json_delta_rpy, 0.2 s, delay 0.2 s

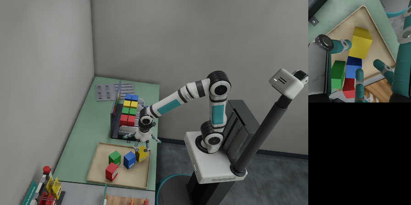R 450 -54 141, 0 0 -100, 21 98 0, 59, tips 0 -37 146, 108 -36 133, 22 31 146, -22 31 146, -113 -37 129. Base. Camera 654 774 1228, -21 -73 -65, -98 16 13

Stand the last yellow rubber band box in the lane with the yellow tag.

{"arm": {"position": {"x": -1.0, "y": 1.1, "z": -3.5}, "rotation": {"roll": 0.0, "pitch": 0.1, "yaw": 13.3}, "thumb": {"thumb_x": 0.0, "thumb_y": -1.1, "thumb_z": 0.2}, "index": {"index_x": 1.9, "index_y": -1.0, "index_z": -2.3}, "middle": {"middle_x": 0.2, "middle_y": 0.1, "middle_z": 1.4}, "ring": {"ring_x": -0.1, "ring_y": 0.2, "ring_z": 1.4}, "little": {"little_x": -1.8, "little_y": -0.6, "little_z": -2.3}}}
